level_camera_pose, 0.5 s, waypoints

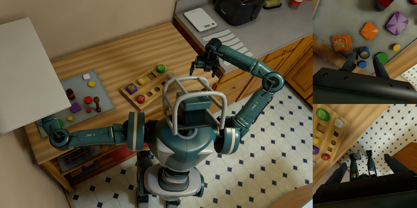R 342 1007 816, 0 100 1, 100 0 0, 110. L -481 1214 680, 0 100 1, 85 1 -53, 51. Base. Camera 1299, 8 85 52, 100 -10 0
R585752454500600501600500500110 L380804420500600501585501447051 B500500500

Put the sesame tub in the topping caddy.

L379806420499600501585501447048
